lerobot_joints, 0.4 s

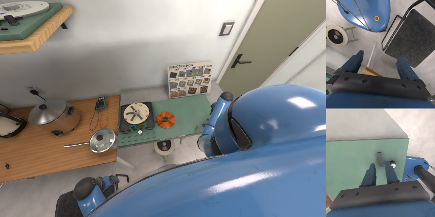R joints 58 15 95 0 -110 -140, 313 -586 879, 0 0 -100, -99 14 0, 29. L joints 13 -34 137 0 -103 -2, 221 248 861, 0 0 -100, -20 98 0, 94. Torso joints 705. Base. Camera 94 -32 1620, 51 -26 -82, -45 -89 0
{"right_j1.pos": 57.9, "right_j2.pos": 14.6, "right_j3.pos": 95.5, "right_j4.pos": 0.0, "right_j5.pos": -110.3, "right_j6.pos": -139.7, "right_grip.pos": 31, "left_j1.pos": 13.2, "left_j2.pos": -34.1, "left_j3.pos": 137.3, "left_j4.pos": 0.1, "left_j5.pos": -103.3, "left_j6.pos": -1.7, "left_grip.pos": 100, "t1.pos": 705.2, "forward.pos": 0.0, "left.pos": 0.0, "turn_left.pos": 0.0}

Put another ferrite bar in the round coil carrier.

{"right_j1.pos": 57.9, "right_j2.pos": 13.8, "right_j3.pos": 91.3, "right_j4.pos": 0.0, "right_j5.pos": -105.3, "right_j6.pos": -139.7, "right_grip.pos": 24, "left_j1.pos": 13.2, "left_j2.pos": -34.1, "left_j3.pos": 137.3, "left_j4.pos": 0.1, "left_j5.pos": -103.3, "left_j6.pos": -1.7, "left_grip.pos": 100, "t1.pos": 705.2, "forward.pos": -0.2, "left.pos": 0.0, "turn_left.pos": 0.0}
